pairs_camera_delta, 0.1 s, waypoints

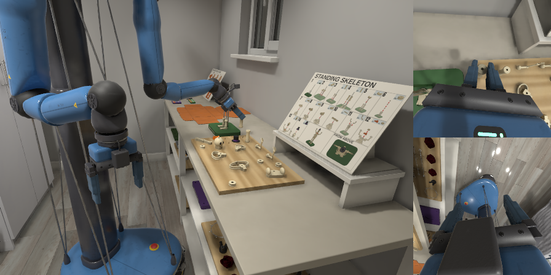R -215 126 584, -3 94 35, -74 22 -63, 94. L 186 -113 1262, 69 67 27, 3 35 -94, 22. Base. Camera 466, 2 -94 -35

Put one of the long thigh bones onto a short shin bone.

R: position x=+0 y=+0 z=+0 rotation rx=-0.1 ry=-0.6 rz=-0.5 | L: position x=-19 y=-46 z=+36 rotation rx=+0.7 ry=-16.3 rz=-5.8 grip=-22 | base forward=+0 left=+0 turn_left=+0.0
